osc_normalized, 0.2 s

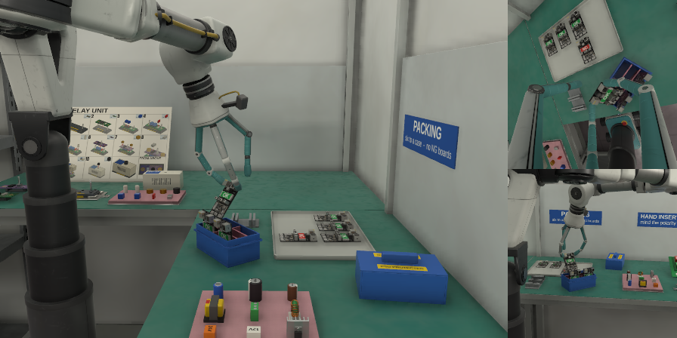R 471 -113 951, 32 24 -92, -74 -54 -39, 52, tips 0 -31 199, 29 15 199, -29 16 199. Camera 522 -1037 1162, -1 98 -20, 100 1 0

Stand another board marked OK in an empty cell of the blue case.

[0.003, 0.006, -0.016, 0.000, 0.000, 0.000, 0.45, 0.000, 0.000, 0.000, 0.000, 0.000, 0.000, 0.000, 0.000, 0.000]
